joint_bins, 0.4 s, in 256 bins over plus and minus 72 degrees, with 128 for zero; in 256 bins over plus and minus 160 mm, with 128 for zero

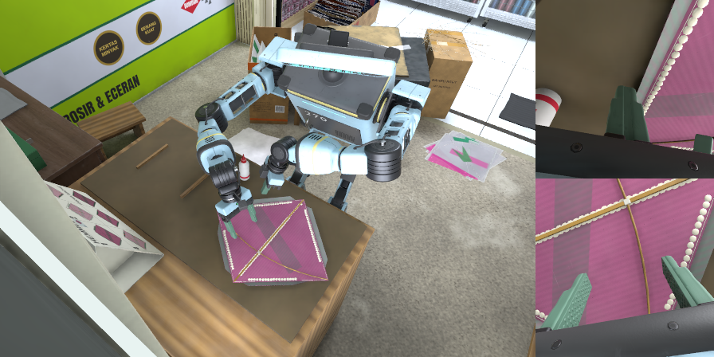R joints 112 19 -72 73 -96 78 -28, 637 -40 49, 9 38 -92, 98 -22 1, 80. L joints 139 9 -109 105 -94 58 47, 468 -66 43, 20 -24 -95, 78 63 0, 0. Torso joints 289. Base. Camera 1151 362 1034, -56 -34 -75, -53 85 1

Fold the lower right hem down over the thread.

124 127 126 126 126 125 126 186 124 129 125 127 124 126 128 0 128 128 128 128
